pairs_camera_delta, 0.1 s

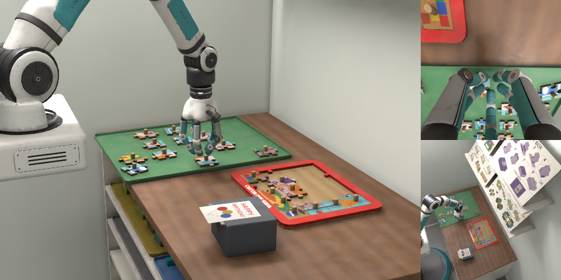R -24 24 1678, 1 94 34, -86 -17 49, 24, tips 0 -20 147, 19 -6 146, 12 16 147, -12 16 147, -19 -6 146. Base. Camera 1423, 0 -94 -34

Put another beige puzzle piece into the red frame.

position x=-33 y=-14 z=+40 rotation rx=-0.1 ry=-0.5 rz=-0.1 grip=+1 thumb thumb_x=+0 thumb_y=+0 thumb_z=+0 index index_x=+1 index_y=+0 index_z=+0 middle middle_x=+0 middle_y=+0 middle_z=+0 ring ring_x=+0 ring_y=+0 ring_z=+0 little little_x=-1 little_y=-1 little_z=+1
